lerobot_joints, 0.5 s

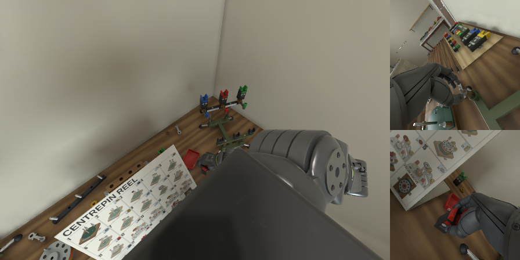R joints -44 43 -6 123 -164 33 -163, 262 -266 896, 0 0 -100, 95 30 0, 23, tips 13 20 104, 20 56 105, 5 56 105, -9 36 47, -18 35 42. L joints 16 72 -41 72 39 -67 105, 377 652 961, -1 -1 -100, 6 -100 1, 20, tips 12 -23 104, 20 -56 105, 6 -56 105, -8 -34 56, -18 -33 50. Torso joints 919. Base. Head -43 54. Camera 102 -48 1579, 43 -40 -81, -68 -73 0
{"right_j1.pos": -44.3, "right_j2.pos": 43.2, "right_j3.pos": -5.8, "right_j4.pos": 122.6, "right_j5.pos": -164.3, "right_j6.pos": 33.5, "right_j7.pos": -163.0, "right_grip.pos": 29, "right_thumb_x.pos": 12.7, "right_thumb_y.pos": 20.1, "right_thumb_z.pos": 104.0, "right_index_x.pos": 20.2, "right_index_y.pos": 55.8, "right_index_z.pos": 105.0, "right_middle_x.pos": 5.3, "right_middle_y.pos": 55.9, "right_middle_z.pos": 105.0, "right_ring_x.pos": -8.8, "right_ring_y.pos": 36.1, "right_ring_z.pos": 47.0, "right_little_x.pos": -18.3, "right_little_y.pos": 34.8, "right_little_z.pos": 42.4, "left_j1.pos": 16.1, "left_j2.pos": 72.3, "left_j3.pos": -41.1, "left_j4.pos": 72.2, "left_j5.pos": 39.3, "left_j6.pos": -66.7, "left_j7.pos": 104.8, "left_grip.pos": 25, "left_thumb_x.pos": 12.5, "left_thumb_y.pos": -22.9, "left_thumb_z.pos": 104.3, "left_index_x.pos": 20.4, "left_index_y.pos": -55.9, "left_index_z.pos": 104.9, "left_middle_x.pos": 5.6, "left_middle_y.pos": -56.0, "left_middle_z.pos": 105.5, "left_ring_x.pos": -8.0, "left_ring_y.pos": -33.8, "left_ring_z.pos": 55.8, "left_little_x.pos": -18.1, "left_little_y.pos": -33.2, "left_little_z.pos": 49.6, "t1.pos": 918.8, "forward.pos": 0.0, "left.pos": 0.0, "turn_left.pos": 0.0, "pan.pos": -43.0, "tilt.pos": 54.3}

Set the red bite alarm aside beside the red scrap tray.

{"right_j1.pos": -44.8, "right_j2.pos": 39.8, "right_j3.pos": -5.9, "right_j4.pos": 121.0, "right_j5.pos": -164.6, "right_j6.pos": 32.5, "right_j7.pos": -166.3, "right_grip.pos": 10, "right_thumb_x.pos": 14.2, "right_thumb_y.pos": 36.2, "right_thumb_z.pos": 99.9, "right_index_x.pos": 18.5, "right_index_y.pos": 48.7, "right_index_z.pos": 103.1, "right_middle_x.pos": 4.6, "right_middle_y.pos": 47.3, "right_middle_z.pos": 102.1, "right_ring_x.pos": -9.0, "right_ring_y.pos": 36.4, "right_ring_z.pos": 46.9, "right_little_x.pos": -18.0, "right_little_y.pos": 34.9, "right_little_z.pos": 42.4, "left_j1.pos": 16.1, "left_j2.pos": 72.3, "left_j3.pos": -41.2, "left_j4.pos": 72.1, "left_j5.pos": 39.3, "left_j6.pos": -66.7, "left_j7.pos": 104.7, "left_grip.pos": 25, "left_thumb_x.pos": 12.7, "left_thumb_y.pos": -22.6, "left_thumb_z.pos": 104.4, "left_index_x.pos": 19.9, "left_index_y.pos": -56.5, "left_index_z.pos": 104.9, "left_middle_x.pos": 5.6, "left_middle_y.pos": -56.0, "left_middle_z.pos": 105.5, "left_ring_x.pos": -8.1, "left_ring_y.pos": -33.5, "left_ring_z.pos": 55.3, "left_little_x.pos": -17.2, "left_little_y.pos": -33.3, "left_little_z.pos": 50.3, "t1.pos": 919.1, "forward.pos": 0.0, "left.pos": 0.2, "turn_left.pos": 0.0, "pan.pos": -42.8, "tilt.pos": 54.3}
